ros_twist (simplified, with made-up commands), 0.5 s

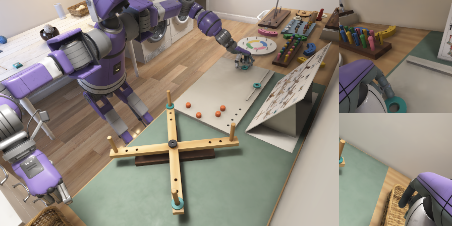R 470 -545 240, 0 0 -100, 99 -17 0, 29, tips 16 16 107, 16 77 108, 6 44 74, -10 40 66. L 521 513 21, 35 -29 -89, -64 -77 0, 18, tips 17 -23 107, 17 -68 108, 6 -44 67, -10 -40 59. Base. Camera 876 -542 736, -49 52 -70, 79 61 -10

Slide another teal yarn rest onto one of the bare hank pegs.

right_twist: {linear: {x: 0.000, y: 0.000, z: 0.000}, angular: {x: 0.00, y: 0.00, z: 0.00}}
right_gripper: {position: 0.029}
right_thumb: {thumb_x: 0.000, thumb_y: 0.000, thumb_z: 0.000}
right_index: {index_x: 0.000, index_y: 0.000, index_z: 0.000}
right_middle: {middle_x: 0.000, middle_y: 0.000, middle_z: 0.000}
right_ring: {ring_x: 0.000, ring_y: 0.000, ring_z: 0.000}
left_twist: {linear: {x: 0.047, y: -0.167, z: 0.074}, angular: {x: 0.00, y: 0.00, z: 0.00}}
left_gripper: {position: 0.016}
left_thumb: {thumb_x: -0.003, thumb_y: 0.003, thumb_z: 0.001}
left_index: {index_x: -0.001, index_y: -0.004, index_z: 0.001}
left_middle: {middle_x: 0.000, middle_y: 0.000, middle_z: 0.003}
left_ring: {ring_x: 0.000, ring_y: -0.002, ring_z: 0.001}
cmd_vel: {linear: {x: 0.000, y: 0.000}, angular: {z: 0.000}}
